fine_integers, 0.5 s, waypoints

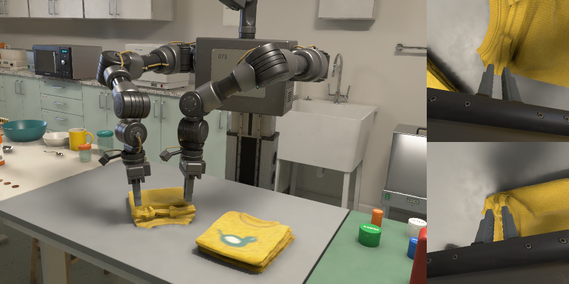R 596 -142 832, -2 8 -100, -80 -60 -3, 15. L 503 -21 833, 7 -3 -100, -80 -60 -4, 15. Base. Camera 1515 458 1318, -90 -35 -27, -38 93 3
59642,-14189,83176,-27584,13690,742,1470,50319,-2145,83270,-28068,14012,-1275,1488,0,0,0

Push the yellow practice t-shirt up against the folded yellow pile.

58476,-15024,83302,-27481,13639,664,1470,49204,-2965,83341,-27927,13937,-1271,1488,-1,0,5
